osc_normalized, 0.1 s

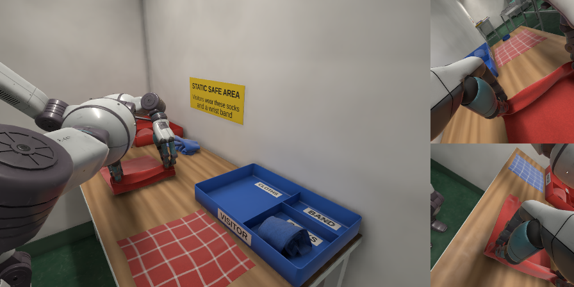R 433 -86 71, -1 -15 -99, 2 99 -15, 0, tips 21 43 153, 29 63 155, 6 62 153. L 621 -93 73, -1 -16 -99, 0 99 -16, 1, tips 20 -47 153, 26 -68 155, 6 -68 155. Base. Camera 298 -887 477, 54 76 -36, 82 -57 1

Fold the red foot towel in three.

[0.000, 0.042, -0.005, -0.023, -0.009, 0.005, 1.00, 0.000, 0.000, 0.000, 0.000, 0.000, 0.000, 0.000, 0.000, 0.000, 0.000, 0.046, -0.005, -0.024, 0.005, 0.001, 1.00, 0.000, 0.000, 0.000, 0.000, 0.000, 0.000, 0.000, 0.000, 0.000, 0.000, 0.000, 0.000]
